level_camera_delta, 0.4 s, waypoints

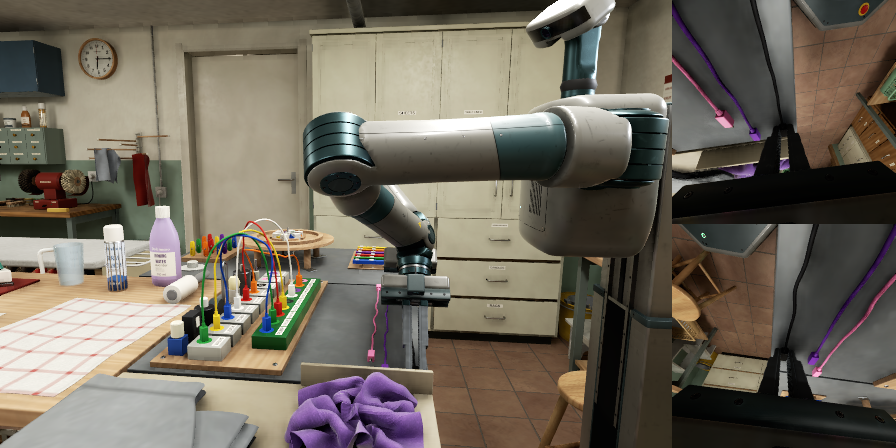R 197 370 1148, 8 78 62, -99 0 13, 12. L 142 370 725, -8 78 -62, 99 0 -13, 12. Base. Camera 387, 0 16 99, 100 0 0

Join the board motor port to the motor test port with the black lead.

R500490500497500500488 L500491500503500500488
